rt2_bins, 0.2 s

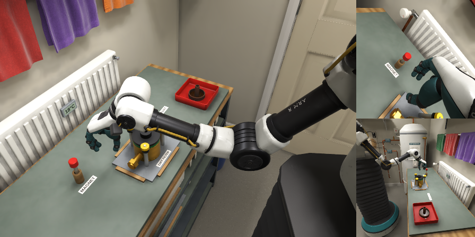R 571 -287 151, -2 0 -100, 100 -9 -2, 40, tips 14 19 125, 24 74 125, 6 74 125, -9 41 63, -21 39 59. Base. Camera 336 234 756, 3 -74 -67, -100 -6 2

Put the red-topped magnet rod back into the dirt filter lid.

0 163 140 126 127 127 161 150 128 128 128 128 128 128 128 128 128 128 128 129 128 128 128 128 128 128
